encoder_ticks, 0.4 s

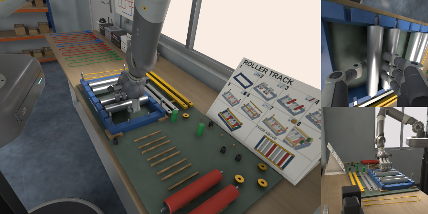R joints 12 57 43 123 -44 17 -60, 400 306 883, -15 41 -90, -31 85 43, 40, tips 0 -34 176, 30 30 178, 0 30 178, -30 30 178. Torso joints 872. Base. Camera 341 -391 1363, 24 78 -58, 97 -24 8
2187,2693,2539,3443,1552,2239,1367,40,0,-34,176,30,30,178,0,30,178,-30,30,178,872,0,0,2048

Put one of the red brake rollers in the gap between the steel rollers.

2275,2668,2589,3460,1551,2308,1304,42,0,-35,176,30,32,178,0,32,178,-30,32,178,872,0,0,2048
